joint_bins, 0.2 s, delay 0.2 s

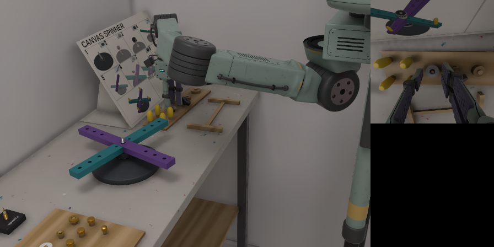R joints -50 107 88 105 73 87 -56, 710 -36 42, 0 0 -100, 2 -100 0, 38. Torso joints 619. Camera 37 1022 595, 45 -77 -45, -87 -49 -5

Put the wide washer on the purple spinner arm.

128 128 128 128 128 128 128 82 128
